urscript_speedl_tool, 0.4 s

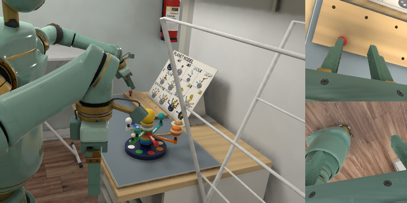R -91 356 516, 0 100 0, 15 0 -99, 110. L -81 506 1517, 44 87 23, 46 0 -89, 41. Base. Camera 601, 2 36 93, 100 -7 0

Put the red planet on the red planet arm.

speedl(in_tool([0.000, 0.000, 0.000, 0.00, 0.00, 0.00]), a=5) # right
rq_move(0) # right
speedl(in_tool([0.013, -0.055, 0.023, 0.00, 0.00, 0.01]), a=5) # left
rq_move(160) # left
set_base([0.000, 0.000, 0.000])
